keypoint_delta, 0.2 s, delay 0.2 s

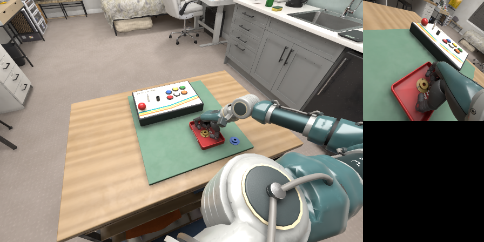R 97 545 427, -12 98 -13, -73 0 69, 31, tips 15 15 107, 16 78 107, 6 44 71, -10 41 61, -22 40 55. Head -56 47. Camera 558, 0 74 68, 100 0 0

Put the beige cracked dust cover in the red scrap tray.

R500491500504500497497500503t501498500i500499500m500500503r500499504l501500503
